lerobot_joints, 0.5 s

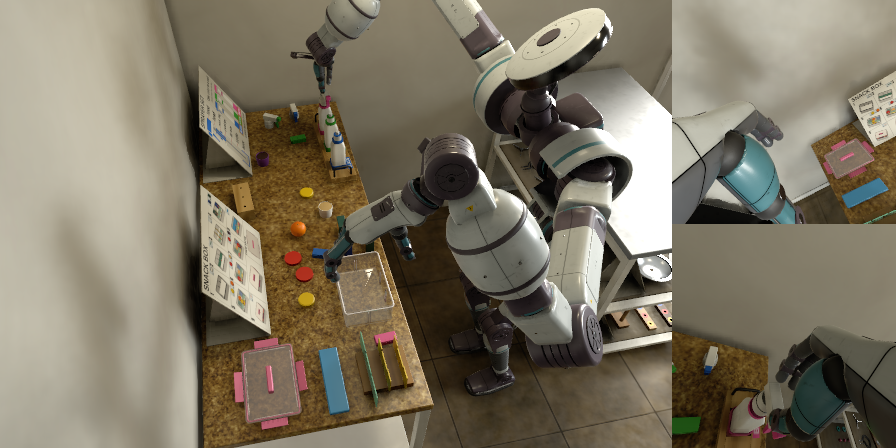R joints -8 144 -23 100 106 -54 128, 534 -735 257, 0 -1 -100, -38 -92 1, 38, tips 21 29 153, 34 87 155, 9 88 155. L joints 108 58 -34 96 71 -112 24, 665 448 632, 0 0 -100, -100 0 0, 119, tips 21 14 152, 30 -130 154, 6 -130 154. Torso joints 495. Base. Camera 839 1047 1398, -12 -67 -73, -98 21 -3
{"right_j1.pos": -8.5, "right_j2.pos": 143.7, "right_j3.pos": -22.7, "right_j4.pos": 99.9, "right_j5.pos": 105.6, "right_j6.pos": -54.4, "right_j7.pos": 128.0, "right_grip.pos": 32, "right_thumb_x.pos": 21.3, "right_thumb_y.pos": 28.6, "right_thumb_z.pos": 153.1, "right_index_x.pos": 33.7, "right_index_y.pos": 87.3, "right_index_z.pos": 154.7, "right_middle_x.pos": 8.7, "right_middle_y.pos": 87.7, "right_middle_z.pos": 154.5, "left_j1.pos": 108.2, "left_j2.pos": 58.0, "left_j3.pos": -33.9, "left_j4.pos": 95.8, "left_j5.pos": 71.0, "left_j6.pos": -111.6, "left_j7.pos": 24.1, "left_grip.pos": 100, "left_thumb_x.pos": 21.4, "left_thumb_y.pos": 13.5, "left_thumb_z.pos": 151.9, "left_index_x.pos": 29.9, "left_index_y.pos": -129.6, "left_index_z.pos": 153.6, "left_middle_x.pos": 5.8, "left_middle_y.pos": -130.1, "left_middle_z.pos": 154.5, "t1.pos": 494.8, "forward.pos": 0.0, "left.pos": 0.0, "turn_left.pos": 0.0}

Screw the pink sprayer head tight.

{"right_j1.pos": 5.5, "right_j2.pos": 139.2, "right_j3.pos": -36.4, "right_j4.pos": 108.8, "right_j5.pos": 68.1, "right_j6.pos": -17.4, "right_j7.pos": 101.0, "right_grip.pos": 32, "right_thumb_x.pos": 21.2, "right_thumb_y.pos": 28.8, "right_thumb_z.pos": 153.1, "right_index_x.pos": 33.7, "right_index_y.pos": 87.3, "right_index_z.pos": 154.7, "right_middle_x.pos": 8.7, "right_middle_y.pos": 87.6, "right_middle_z.pos": 154.5, "left_j1.pos": 108.2, "left_j2.pos": 57.9, "left_j3.pos": -34.0, "left_j4.pos": 95.7, "left_j5.pos": 70.9, "left_j6.pos": -111.6, "left_j7.pos": 24.1, "left_grip.pos": 100, "left_thumb_x.pos": 21.4, "left_thumb_y.pos": 13.5, "left_thumb_z.pos": 151.9, "left_index_x.pos": 29.9, "left_index_y.pos": -129.6, "left_index_z.pos": 153.6, "left_middle_x.pos": 5.8, "left_middle_y.pos": -130.1, "left_middle_z.pos": 154.5, "t1.pos": 494.8, "forward.pos": 0.0, "left.pos": -0.1, "turn_left.pos": 0.0}
